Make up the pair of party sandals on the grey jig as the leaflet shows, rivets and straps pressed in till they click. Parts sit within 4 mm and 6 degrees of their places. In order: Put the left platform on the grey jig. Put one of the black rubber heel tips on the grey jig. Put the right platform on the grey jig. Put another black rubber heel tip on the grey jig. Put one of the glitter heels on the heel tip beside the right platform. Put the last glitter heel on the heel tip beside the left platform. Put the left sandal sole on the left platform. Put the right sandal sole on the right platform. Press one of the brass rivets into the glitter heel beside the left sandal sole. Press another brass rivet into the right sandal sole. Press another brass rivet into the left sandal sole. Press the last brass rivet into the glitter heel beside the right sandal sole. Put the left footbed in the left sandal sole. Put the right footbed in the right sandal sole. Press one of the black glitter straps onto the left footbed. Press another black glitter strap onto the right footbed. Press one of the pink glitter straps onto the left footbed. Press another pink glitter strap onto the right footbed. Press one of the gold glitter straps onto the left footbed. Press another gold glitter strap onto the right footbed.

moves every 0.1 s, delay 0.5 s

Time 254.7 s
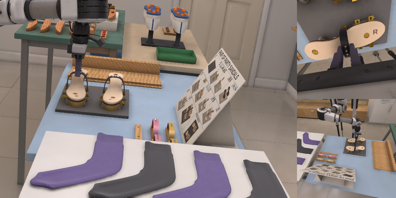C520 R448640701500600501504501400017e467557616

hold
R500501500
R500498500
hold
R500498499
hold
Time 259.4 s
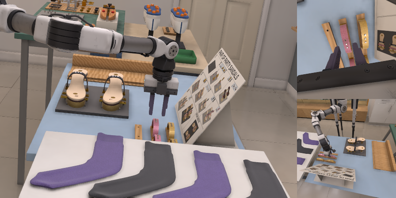C520 R526645636499600500600501505032e453573584

R500504500
hold
hold
hold
hold
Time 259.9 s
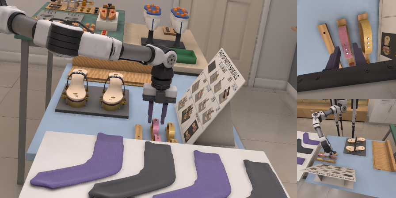C520 R526653636500600500600500505032e453577585

hold
R500490500
R498480502500502500500
R490474513500511500500
R481473525500521500500
R475477534500527501500
R471483538500530501500e503490505
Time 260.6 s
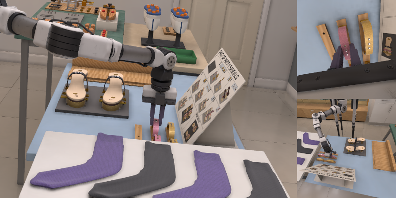C520 R526654636500600500600500505017e453577585

R469488540500532500500e505492508
R469490540500533500500e507492511
R469491541501534501500
R470490540501534501500
R470491540500533500500
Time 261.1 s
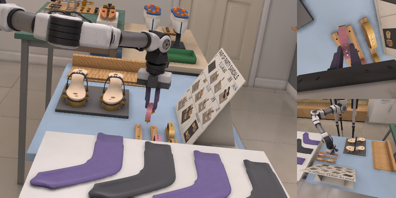C520 R519642645500600500597500478017e453569585

R469491541500533500500
R469494541500534500500
R470498539501533501500
R475509533501527501500
R482519524500520500500
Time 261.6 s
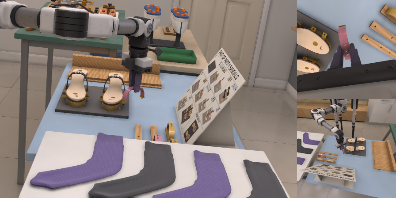C520 R503636667500600500566500425017e457565590

R491523513500511500500
R497521504
R500512500
R500504500
hold
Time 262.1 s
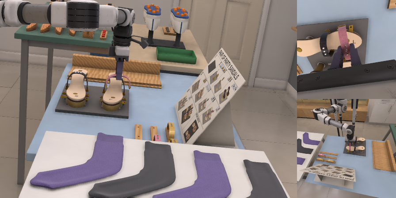C520 R487635689500600500514500401017e463561603

hold
R500502500
R500504500
R500504500
R500504500
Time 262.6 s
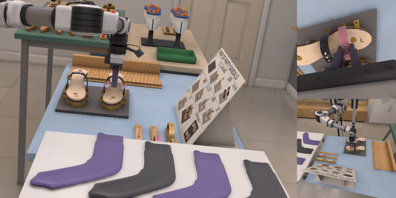C520 R485643692500600500504500400017e465565606

R500504500
R500504499
R500504499
R500505500
R500505500
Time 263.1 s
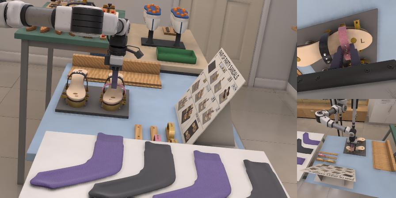C520 R485645692500600500504500400017e465566606

R500505500
hold
hold
R500501500
R500498500
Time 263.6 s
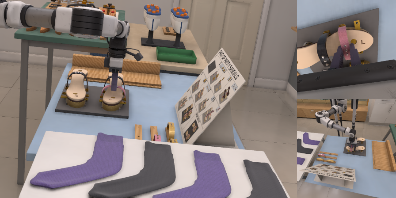C520 R485647692500600500504500400017e465567606

hold
R500498500
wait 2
R500499500
R500501500500501500514
R500501500500501500510
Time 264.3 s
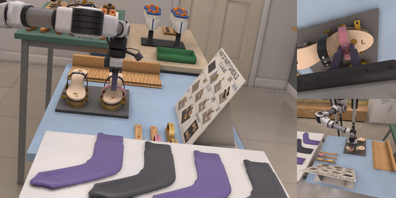C520 R485647692500600500504500400017e465567606

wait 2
R500498500
R500489500
R500478500500499500500
R501467497500498500500
R503463492500496500500
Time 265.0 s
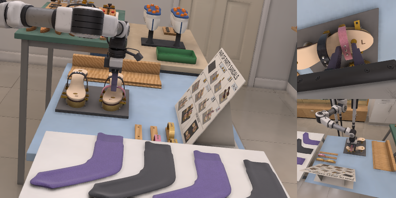C520 R485647692500600499503499400027e465567606

R511472476500488500500
R520486460500480500505e485499469
R524497451500477501500e483508465
R525502450500476500500e482508467
R525504450500475500500
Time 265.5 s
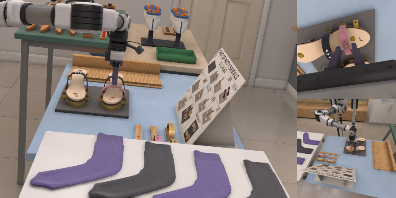C520 R485638691500600500505500400027e464562605

R525505450500475500500
R525506450500475500500
R525506451499475500500
R524506451499475499500
R524507451500475499500
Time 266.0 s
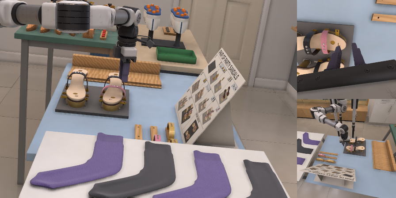C520 R495631671500600500538500408032e455561590

R524507451500475500500
R525507451500475500500
R525508451500475500500
R524510451500476500500
R523512453499476499500
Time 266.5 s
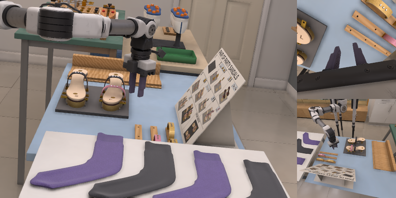C520 R507634644500600500576500435032e446565578

R522514456499477499500
R516516468500483499500
R510516481500490500500
R504510492
hold
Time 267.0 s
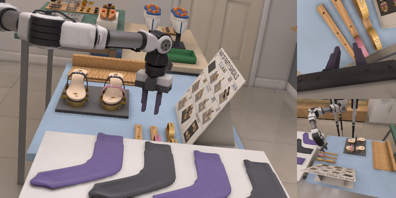C520 R520638616499600501597501476032e442569573

hold
hold
R500508500500499499500
R500515501500498499500
R500518501
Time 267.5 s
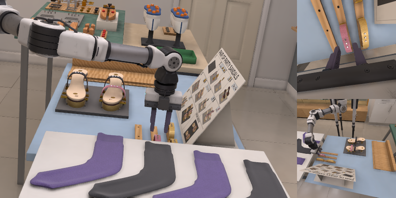C520 R527646601499600500600501502032e443574573

R500517501500499500476
R500513501
R501507500
R500503500
hold
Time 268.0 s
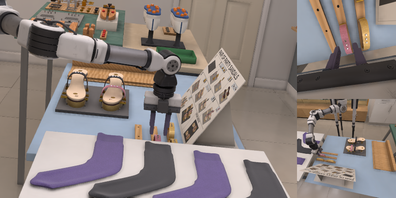C520 R527649601500600500600500504032e442576573

hold
hold
hold
R499490500
R497479503500502500500
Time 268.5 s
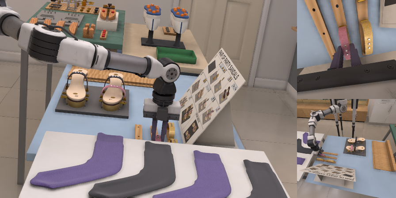C520 R527654602500600500600500505017e443579574

R486473515500508500500
R472476530500515501500
R465482537500519501500
R463487540500521500500e490491492
R462490541500522500500
R462491542501522501500
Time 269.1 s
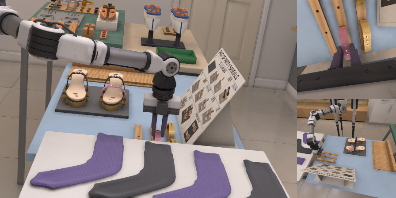C520 R526648603501600500600499502017e442576573

R462492542501522501500
R461493542500522501500
R461494543500521500500
R462494542501521500500
R462494542501522500500
